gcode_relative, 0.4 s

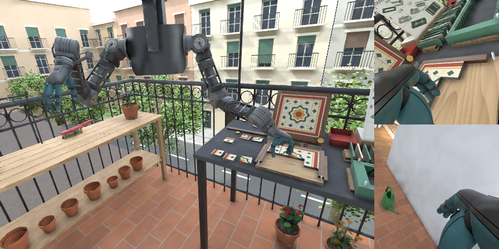R 557 -244 375, 0 0 -100, 100 0 0, 96, tips 15 -12 123, 21 106 124, 4 106 125, -13 107 122. L 410 618 65, 0 5 -100, 29 -96 -5, 62, tips 15 -9 124, 23 -86 126, 6 -85 125, -10 -40 66. Base. Camera 1209 273 533, -93 -10 -36, -8 99 -6

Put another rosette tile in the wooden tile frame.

T2 G91 G1 X-21.7 Y-100.3 Z-2.8 A-2.0 B-0.8 C36.3 S61.9
